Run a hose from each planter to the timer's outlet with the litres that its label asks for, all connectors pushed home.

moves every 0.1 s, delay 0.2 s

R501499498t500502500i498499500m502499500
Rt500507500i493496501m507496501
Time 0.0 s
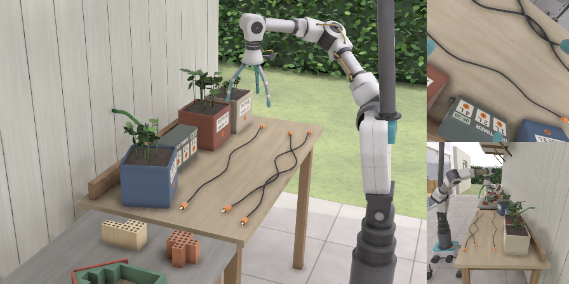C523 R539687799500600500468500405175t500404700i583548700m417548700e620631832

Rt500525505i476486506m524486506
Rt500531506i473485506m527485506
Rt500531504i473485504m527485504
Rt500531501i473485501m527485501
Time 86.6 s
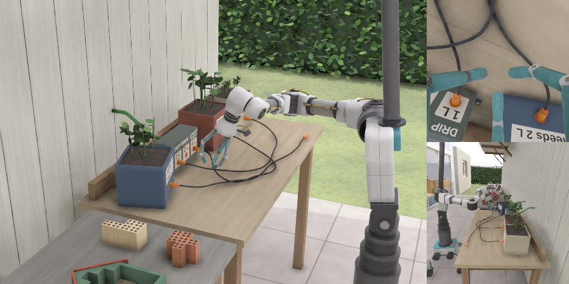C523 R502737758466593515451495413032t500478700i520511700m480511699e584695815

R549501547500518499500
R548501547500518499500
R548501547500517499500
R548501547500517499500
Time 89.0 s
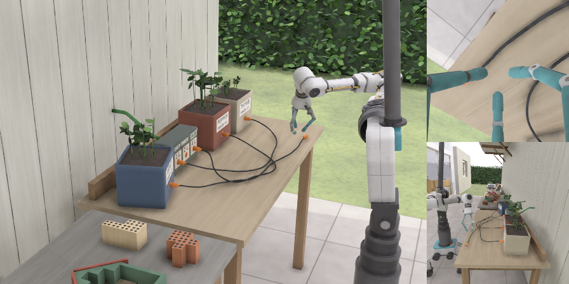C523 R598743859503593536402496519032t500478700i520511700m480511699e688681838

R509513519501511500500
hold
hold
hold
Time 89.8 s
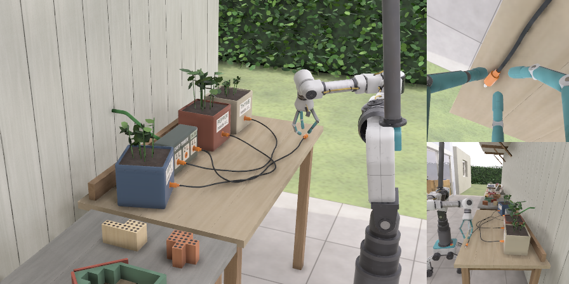C523 R606750872511593535409495540032t500478700i520511700m480511699e690681837

R502515516501514500500
R502516513501511500500
R502516509501507500500
R502514505
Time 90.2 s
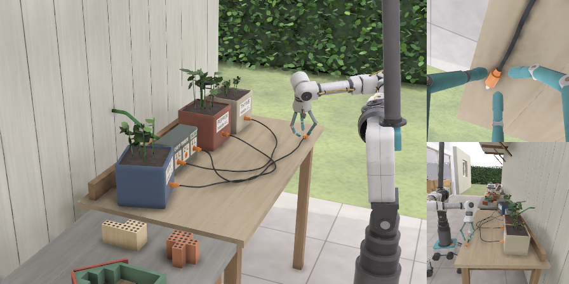C523 R606754877516593533415496553032t500478700i520511700m480511699e686682839

R502511503500502500500
R501506500
hold
hold
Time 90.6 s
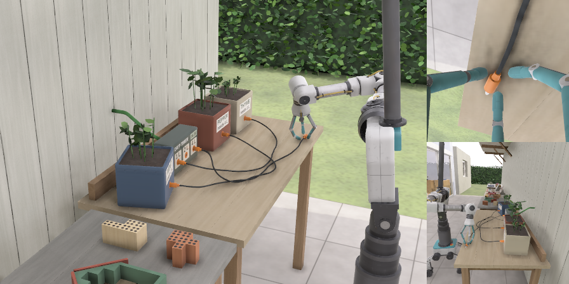C523 R607759879518593533418496557032t500478700i520511700m480511699e685682839

R501500499
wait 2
R501500499t500505500i497498501m504498500
hold
R501501499t500505500i497498500m504498500
R501501499t500505500i496497500m504498500
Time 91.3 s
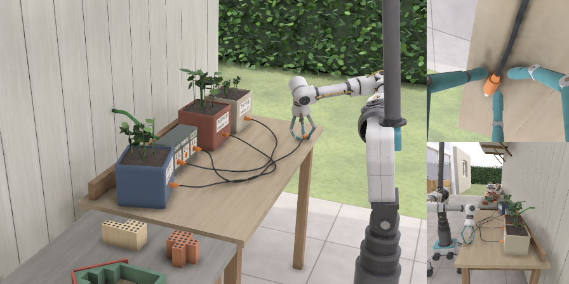C523 R607760879518593533418496557029t500479700i518511699m481511699e684682839

R501501499t500505500m504498500
R501501499t500501500i497498501m504497500
Rt500499500i497498501m500499500
R500501499i496497500
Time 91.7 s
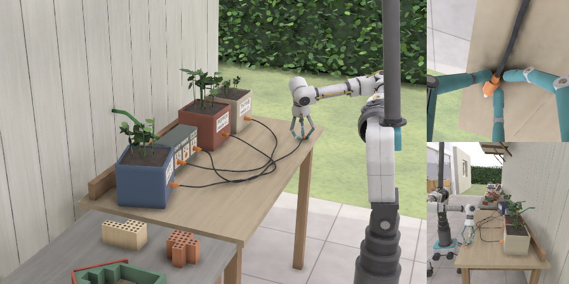C523 R607760879518593533418496557017t500485700i512507699m486510700e684682839

R501501499i496497500
Ri496497500m499499500
Rt500502499i500499500m501498499
Rt500509497i494496497m509494497
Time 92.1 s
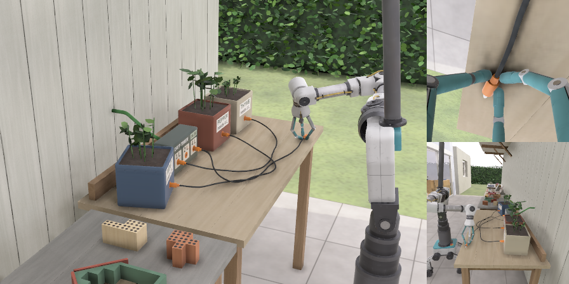C523 R607761879518593533418496557014t500484700i507505699m486510700e684682839

Rt500515495i487491493m517490493
Rt500518494i482488491m520487492
Rt500512496i489491495m510491496
hold
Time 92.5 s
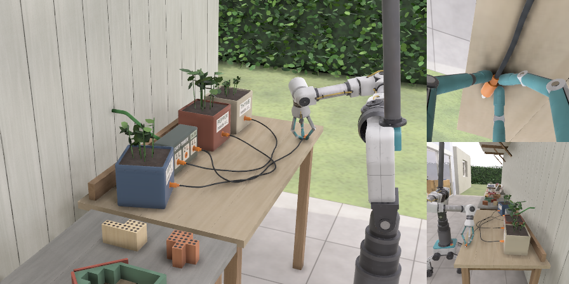C523 R607761879518593533418496557008t500486699i503504698m492508698e684682839

R500497499500499500500
R501487499500496500500
R500474498501491500500
R498460496501485501500
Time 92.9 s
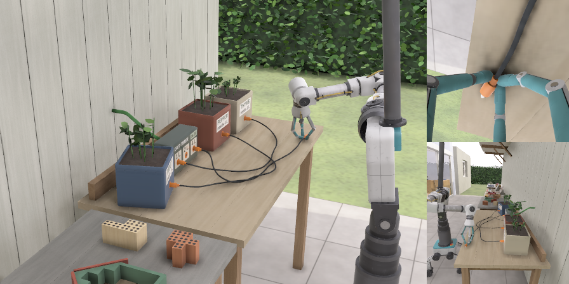C523 R607761879518593533418496557006t500486699i503504698m493508698e684682839

R493452491500481501500
R482457482500478500500
R470467472500477500500
R458481463500477500500
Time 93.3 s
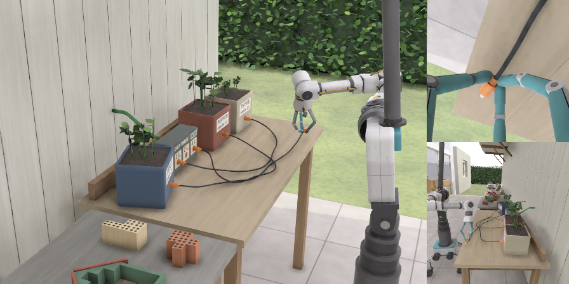C523 R606751878512593535410495544006t500486699i502504698m493508698e688681838

R451491458501478500500
R448496456501479500500
R447499455500479500500
R448499455500479500500
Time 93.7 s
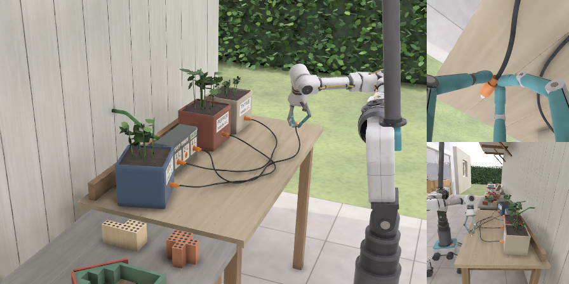C523 R593743868503593538402495519006t500486699i502504698m493508698e683682840

R448499455500479500500
R448499455500479500500e455511507
R447499455500480501500e454509505
R447498455500480501500
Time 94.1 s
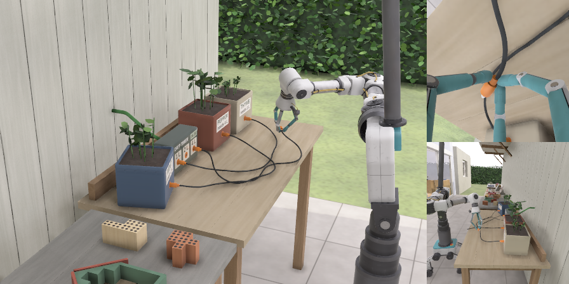C523 R575743853494592538400496495006t500486699i503504698m493508698e668686843

R447498455500479501500
R447499456500479500500
R448499456500479501500
R448499456500479501500
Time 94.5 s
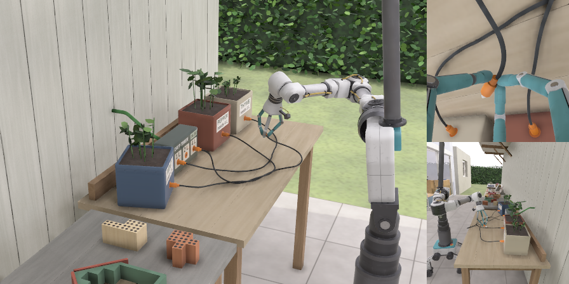C523 R556743838485592535404495471006t500486699i503504698m493508698e652690845

R448499456500479501500
R447498456500479501500
R447498456500479501500
R447498456500479501500e453504485
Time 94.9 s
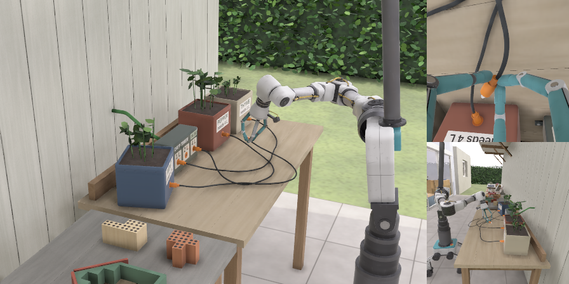C523 R538743823477592530414495449006t500486699i503504698m493508698e634693843

R447499456501479500500e453502483
R447499456501479501500
R447500457500479501500
R447501461500478501500
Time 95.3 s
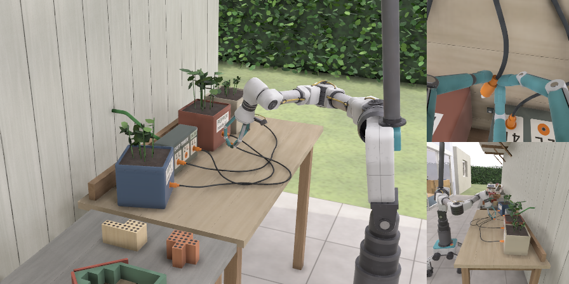C523 R519743808470592524429495430006t500486699i503504698m493508698e618695837

R448505468500478501500
R452510480500478501500
R458514492500480501500
R468515501500483501500t500514495i488491494m510490495
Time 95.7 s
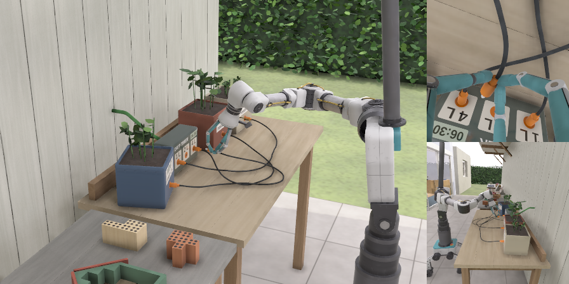C523 R501744795465592516449495414006t500486699i503504698m493508698e603696830

R477513505501487501500t500512496i490492495m508492496
R487508504501492501500
hold
hold
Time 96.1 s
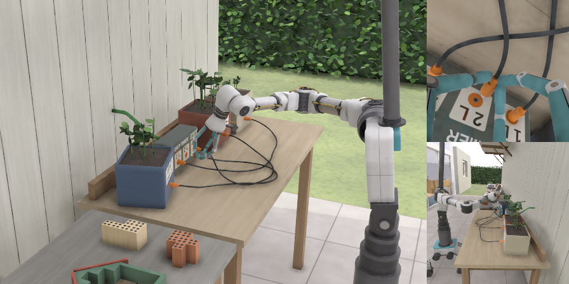C523 R488749793462592508468495406006t500486699i502504698m493508698e597698826

hold
hold
R499497499500505500500
R497497500500509499500
R496496499499511499500
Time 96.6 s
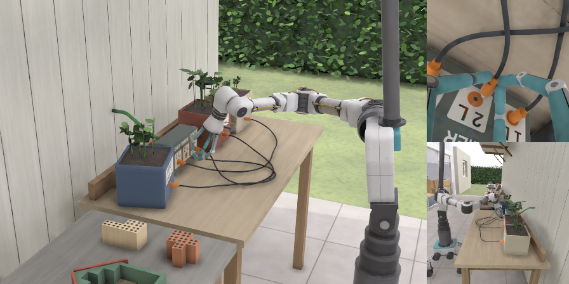C523 R487750794461592508471496404006t500486699i503504698m493508698e597698826

R497497500500509499500
R497497500500506500500
R498497501
R496498501
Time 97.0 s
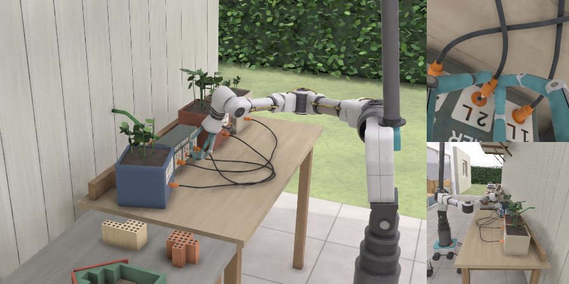C523 R486750794463592511461495408006t500486699i503504698m493508698e595698824

R495498501e497497498
R493498501
R493498502
R495499501
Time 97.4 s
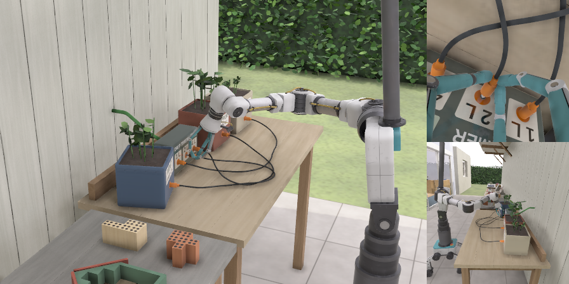C523 R484749795463592512459495409006t500486699i503504698m493508698e593698823

Rt500513496i489491494m509491496
Rt500515495i487490493m511490495
Rt500517494i485489492m513489494
Ri484488492m514488494
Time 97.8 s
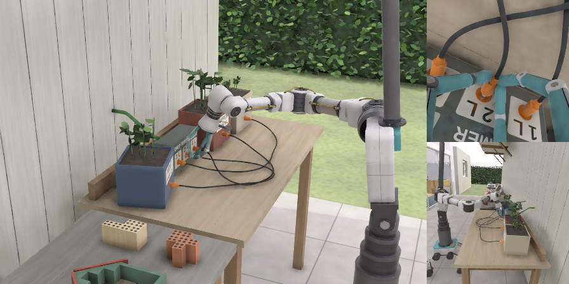C523 R483749795464592512459496409006t500486699i503504698m494508697e592697822

hold
R496499500
R493498500
R490498500
R488498500
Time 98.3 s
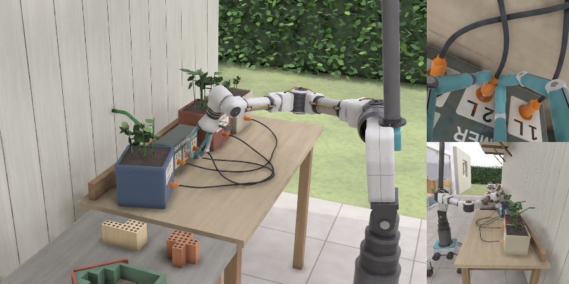C523 R483749796464592512459496409005t500486699i503503698m495507697e592697822

R487496501
R485496502
R485497503
R488496501
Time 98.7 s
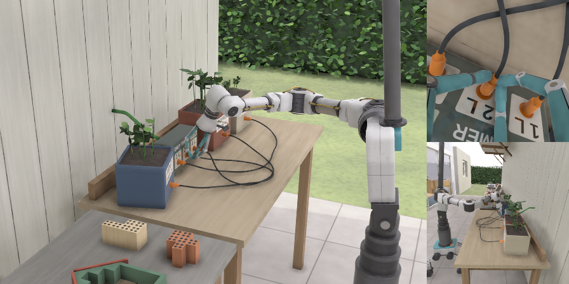C523 R481749796465593512458496409004t500485699i502503698m497506697e590697821

hold
hold
hold
R493497501
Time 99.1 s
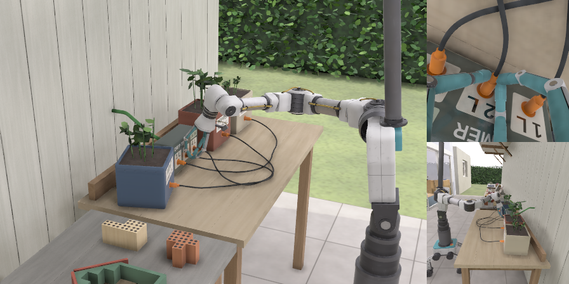C523 R480749796466593512458496409005t500484699i504501698m498506697e589697819

R497498500
R501498498
R504498497
hold
R503498497t500520494
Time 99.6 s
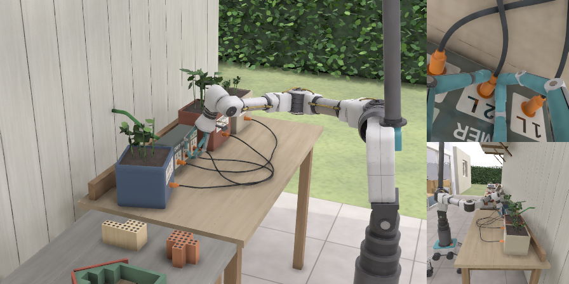C523 R480750796465593512458496409004t500484699i503502698m497506697e590697820

hold
hold
Ri483489491
hold
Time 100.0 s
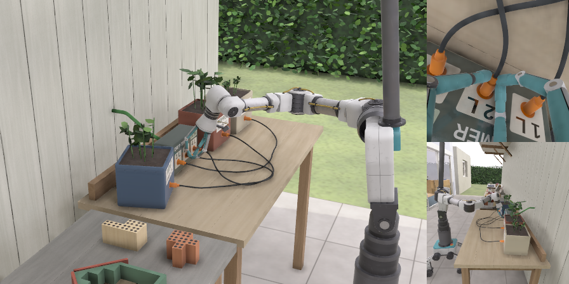C523 R480750796464592512458496409004t500485699i502502698m496506697e591697821

Rt500517494i486491492m510490494
R502498498t500509497i497497497m501495498
R503498498t500499500i510504501m491501502
Rt500496500i514507501m488502502
Rt500496500i514507502m489502502
R501499499i507503501m494502501
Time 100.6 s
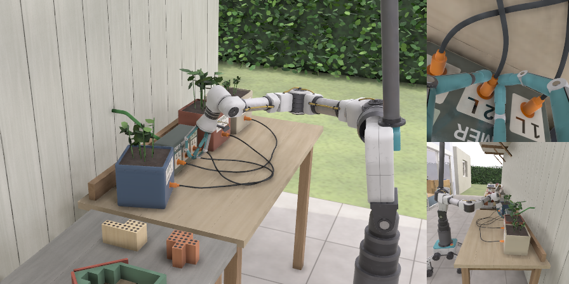C523 R481749796463592512459495409012t500483699i507505698m491508698e591697822

Ri501500500m499501500
hold
Rt500501500i499500500
hold
R503494498t500494500i506503500m494503500
R507485497t500488500i511506500m489506500
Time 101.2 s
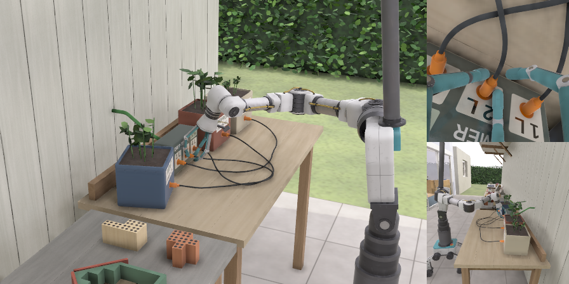C523 R481749796463592512459495409025t500481699i516509699m484509699e592697822

R513472495i509505500m490506501
R520461493m492505501
R528454490m497502500e512480511
R535452488m499500500
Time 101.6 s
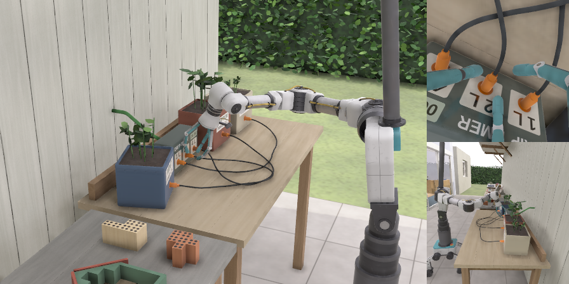C523 R484744795463592512459495409048t500470699i526515699m474515699e592696823

R540453486m501499500
R543455485
R543457484
R542458485
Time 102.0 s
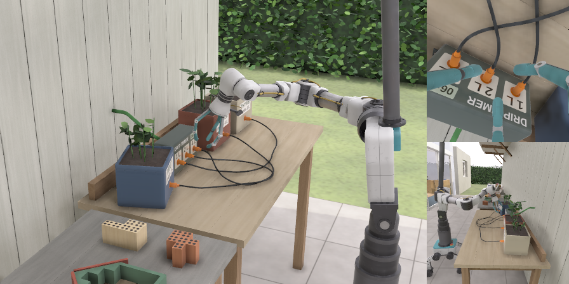C523 R495729791463592512459495409049t500469699i527515699m472516700e597689827

R537464487
R530471489
R520480492
R511488495
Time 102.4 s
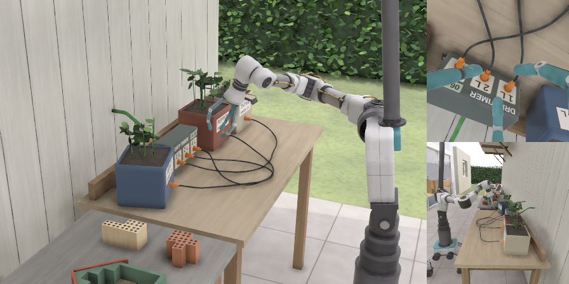C523 R508716787463592512459495409049t500469699i527515699m473516700e602684830

hold
hold
hold
hold
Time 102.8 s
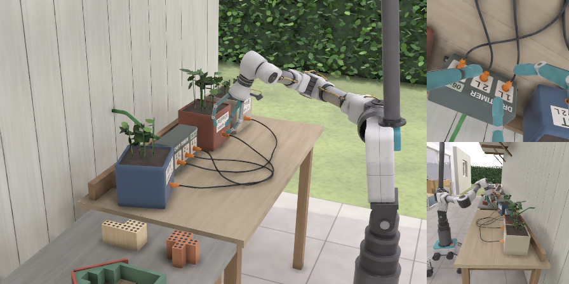C523 R512712786463592512459495409049t500469699i527515699m473516700e603682831

hold
hold
hold
hold
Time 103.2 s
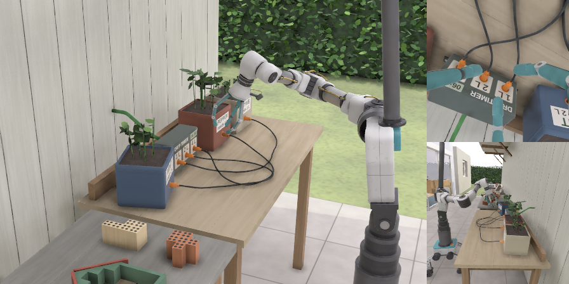C523 R512712786463592512459495409049t500469699i527515699m473516700e603682831

hold
hold
hold
hold
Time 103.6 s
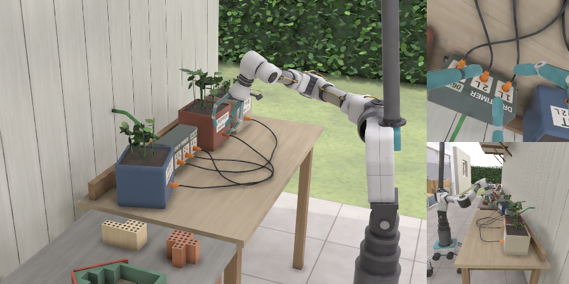C523 R512712786463592512459495409049t500469699i527515699m473516700e603682831

done
